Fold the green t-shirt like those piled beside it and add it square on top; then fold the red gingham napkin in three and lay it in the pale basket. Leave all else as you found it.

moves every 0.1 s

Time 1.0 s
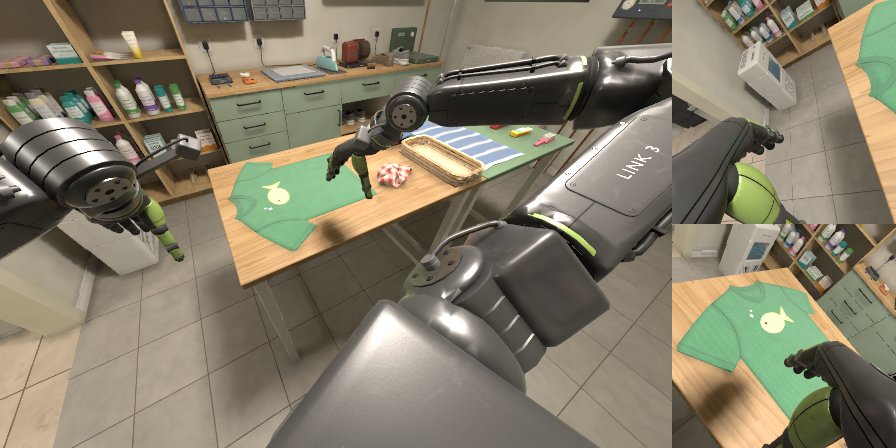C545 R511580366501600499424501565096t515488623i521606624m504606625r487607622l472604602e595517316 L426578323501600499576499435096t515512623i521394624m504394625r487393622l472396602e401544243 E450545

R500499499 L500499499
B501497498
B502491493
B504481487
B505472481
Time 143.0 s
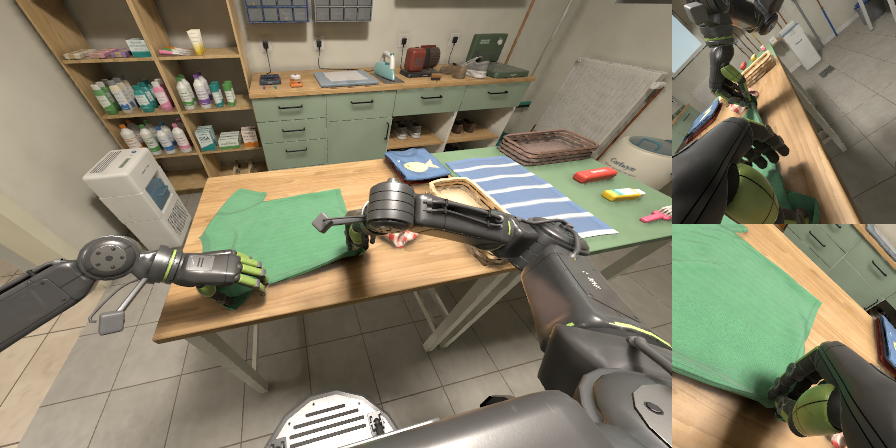C545 R516605339501600494480506598000t515550620i525554626m503555626r488548622l472549609e594578316 L456612312527596505406527480060t515490625i521416625m504415626r487415622l473413609e375575248 E488545

L501502499
L500502498
L500502497
L499502495
L498501494t501502500
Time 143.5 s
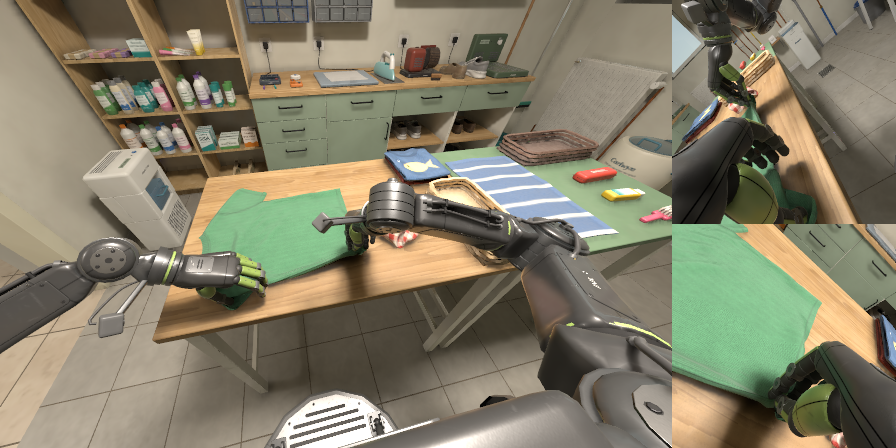C545 R516606339501600494480506598000t515550620i525554626m503555626r488548622l472549609e594578317 L455613312526596506406527480058t513488624i521416625m504415626r487415622l473413609e374575247 E488545

L497501493t502504500
L497501492
L497501492t503505500
L496501492t503505500
L496501492t503505500
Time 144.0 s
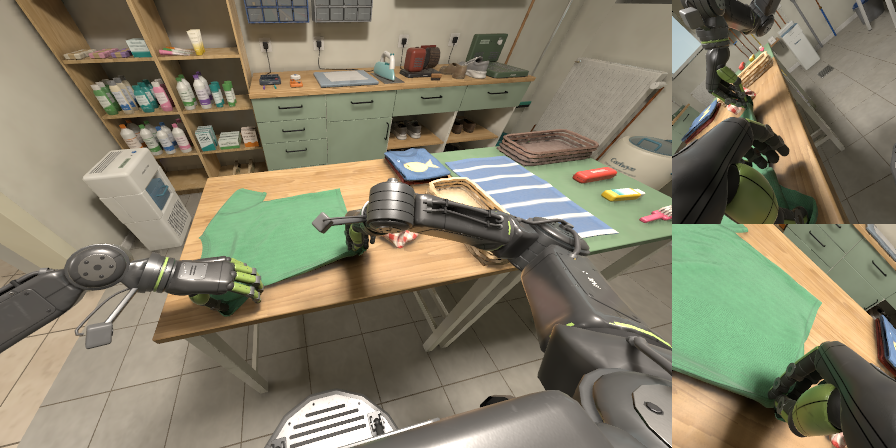C545 R516605339501600494480506598000t515550620i525554626m503555626r488548622l472549609e594578317 L454613309526596506406527480058t514489624i521415625m504415626r487415622l473413609e373574243 E488545

L497501492
L497501492t502505500
L496501491t502505500
L496501491
L497502492t502505500
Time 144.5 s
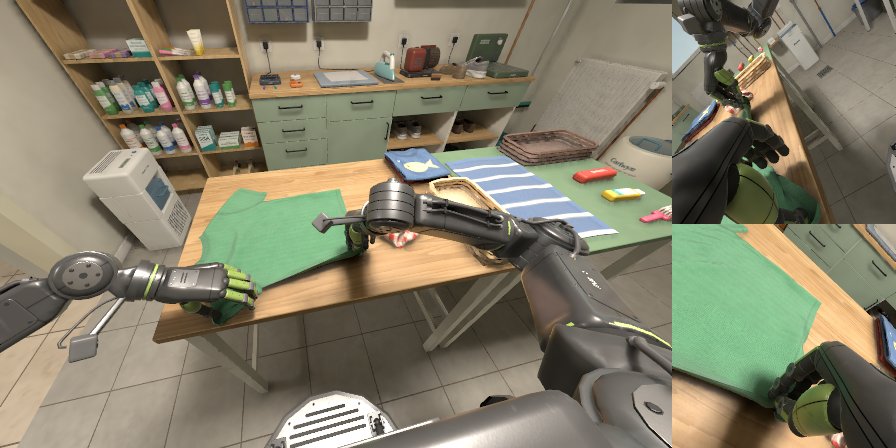C545 R516605339501600494480506598000t515550620i525554626m503555626r488548622l472549609e594578317 L452613305526596506406527480059t515490624i521415625m504415626r487415622l473413609e372572239 E488545

L497502493
L497501493
L498501494
L498501496t503506501
L498500497500501500500
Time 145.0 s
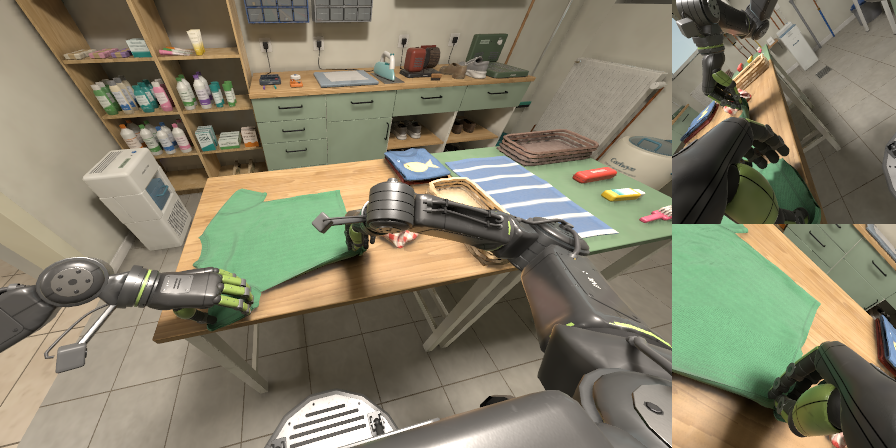C545 R516605339501600494480506598000t515550620i525554626m503555626r488548622l472549609e594578317 L450613303527596506406527480059t515490624i521416625m504415626r487415622l473413609e371570236 E488545

L498497498500500501500t502502501m500501500r501505500l500504500
L496494500499500503500t500493500i499504500m500502500r501506500l500506500
L494490501499500505500t499498500i500502500r500501500l500501500
L494488501499499505500t499502500i500501500r500499500l500499500
L495487500499500505500t500492499i500507500m500505499r500505500l500505500
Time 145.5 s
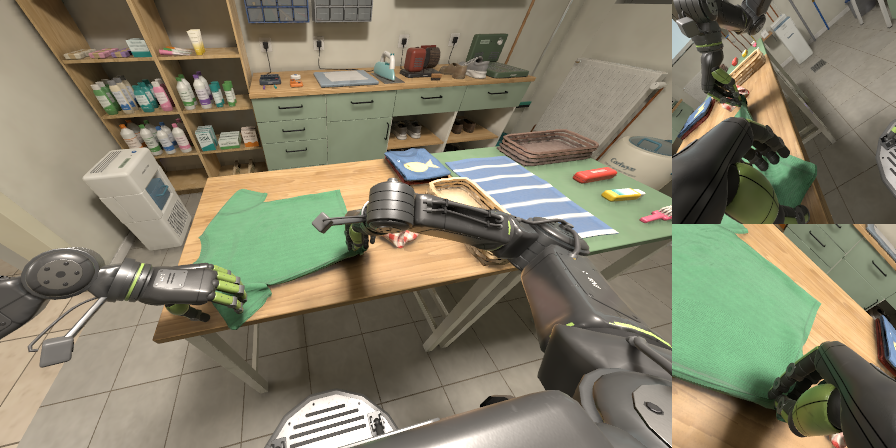C545 R516605339501600494480506598000t515550620i525554626m503555626r488548622l472549609e594578317 L447609303520598505404521480056t515489625i521418625m504417626r488418622l472416609e371569237 E488545

L495488500499500505500t500498499i500503500m500503500r500502500l500502500
L495488501499500505500t500497499i500504500m500504500r500503500l500502500
L494488501499500505500t500496500i500503500m500502500
L495488501499500505500t500488499i500507499m500503499
L496491500499500504500t500497500i500502500m500502500
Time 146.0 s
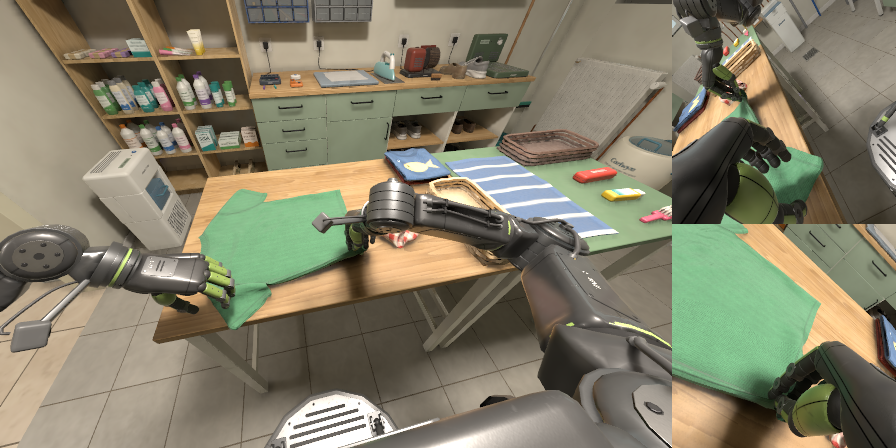C545 R516605339501600494480506598000t515550620i525554626m503555626r488548622l472549609e594578317 L443603303511599503403511480041t515480624i521425625m504423625r488422622l472420609e371567239 E488545

L498494500499500503500t500503500i500497500m500500501
Lm500499500
L500498499
hold
hold
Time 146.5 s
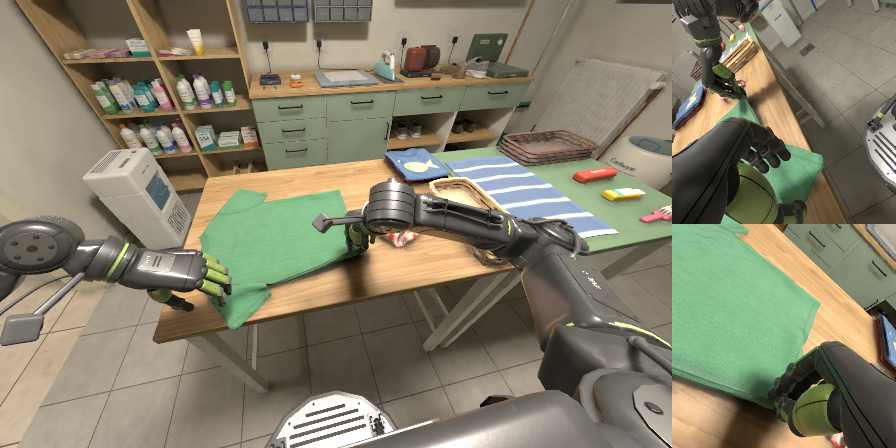C545 R516605339501600494480506598000t515550620i525554626m503555626r488548622l472549609e594578317 L443602303508600502402509480045t515483624i521422625m504422625r488422622l472420609e371566240 E488545

hold
hold
L501500500
hold
hold
L501499499
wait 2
L504500500500500501500
L508501501500500502500
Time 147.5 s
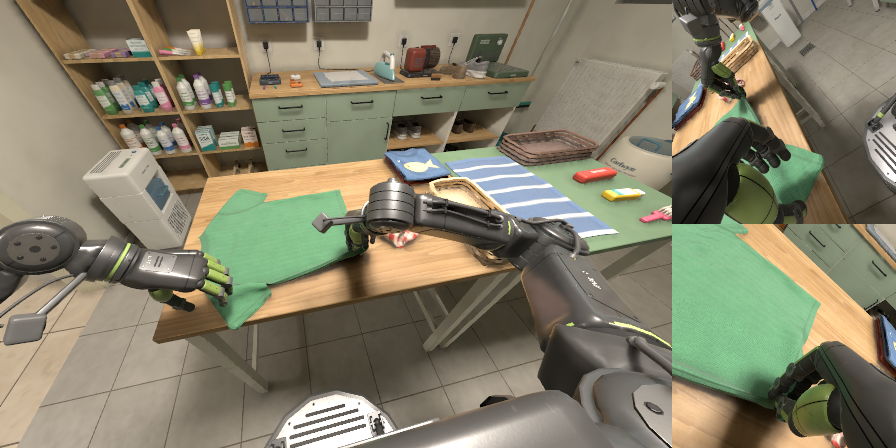C545 R516605339501600494480506598000t515550620i525554626m503555626r488548622l472549609e594578317 L443602304508600502402508479045t515483624i521422625m504422625r488422622l472420609e371567241 E488545

L512503503500500503500
L514505505499500504500e504502518
L514507504499500504500
L512508503500500504500
L509509502
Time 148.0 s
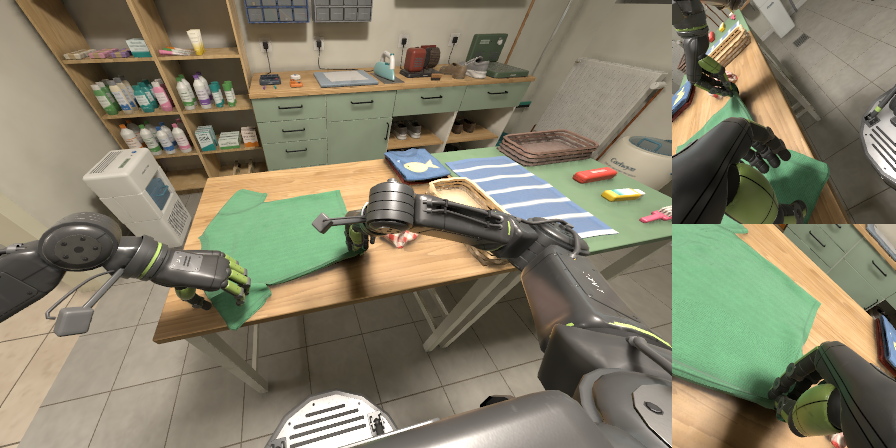C545 R516606339501600494480506598000t515550620i525554626m503555626r488548622l472549609e594578316 L449606306501600500402501480045t515483624i521422625m504422625r488422622l472420609e374569250 E488545

L506509502500500501500
L504511501
L502512500
L501510500
L501507500
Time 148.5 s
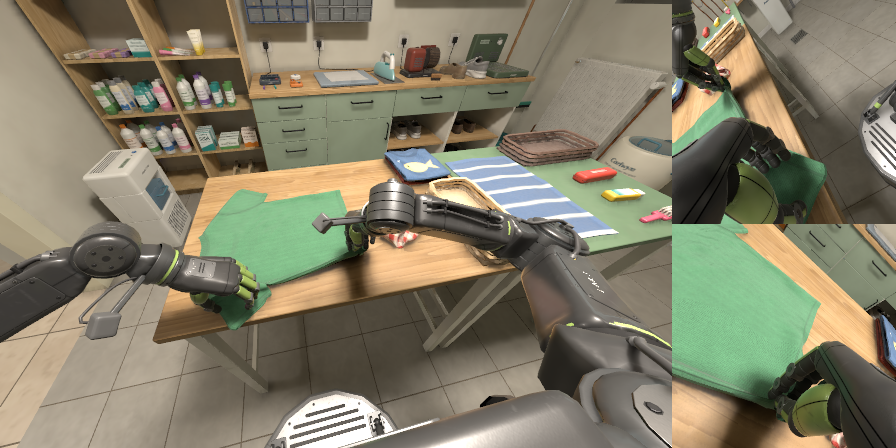C545 R516606339501600494480506598000t515550620i525554626m503555626r488548622l472549609e594578316 L451612307500600500402500480046t515483624i521422625m504422625r488422622l472420609e375571251 E488545

L501504499
L500503499
L500504500
L501504500
L501503499
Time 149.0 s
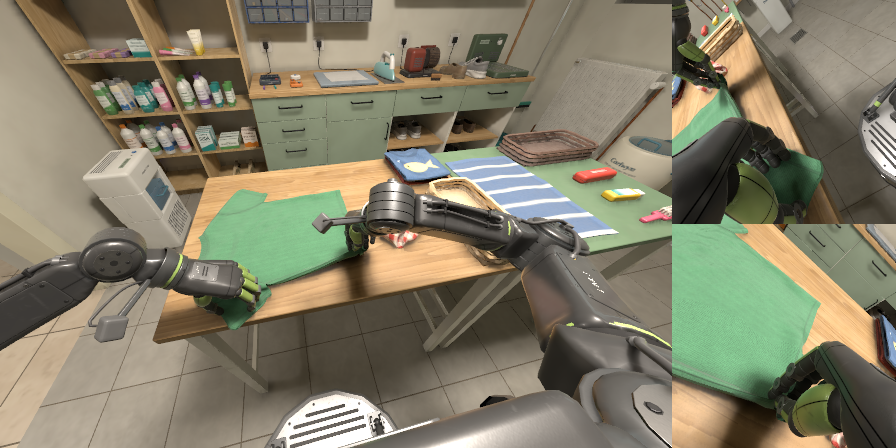C545 R516606339501600494480506598000t515550620i525554626m503555626r488548622l472549609e594578316 L451615307500600500402500480045t515483624i521423625m504422625r488422622l472420609e375573251 E488545

L500503499
hold
L500502499m500500501
hold
Lt500501500
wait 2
Lt500499500r500504500l500504500
Lt500491499i500504500m500502500r500506500l500506500
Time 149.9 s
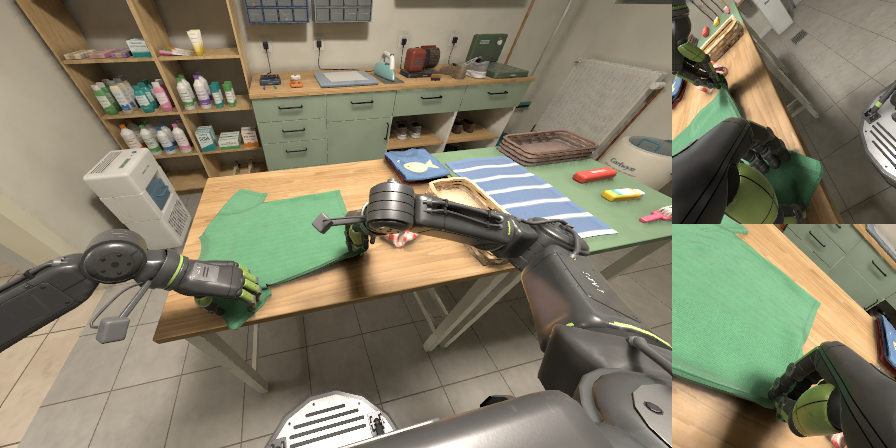C545 R516606339501600494480506598000t515550620i525554626m503555626r488548622l472549609e594578317 L451615307501600501402501480045t515484624i521423625m504423625r488422622l472420609e375573251 E488545

Lt501483497i500508499m500504499
Lt501479496i500511499m500506499r500503500l500504500
Lt501486497i500509499m500506499r500503500l500504500
Lt500496500m500505500r500505500l500505500
Lt500502501r500505500l500504500
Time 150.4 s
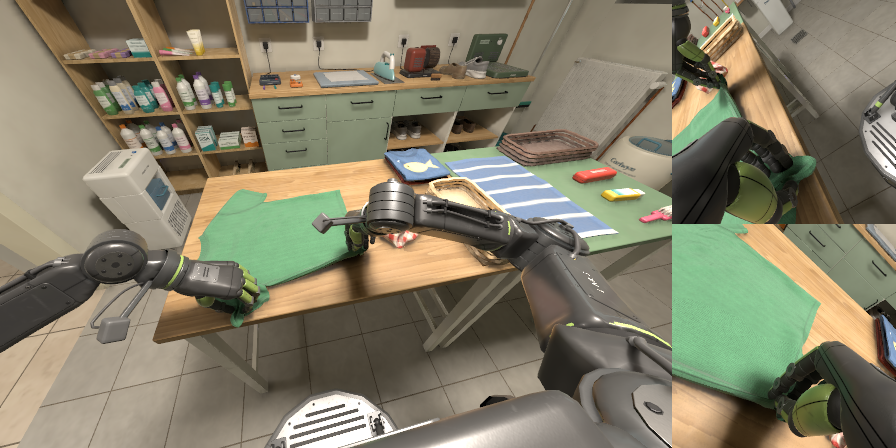C545 R516606339501600494480506598000t515550620i525554626m503555626r488548622l472549609e594578317 L452616307501600500402501480016t516463621i521434624m504431624r488431622l472429609e375573251 E488545

Lt499505502i500500501m500501501r500502500l500501500
Lt499510502i500496501m500498501r500497500l500497500
Lt499512502i500494501m500496501r500495500l500495500
Lt500510502
Li500494501m500496501
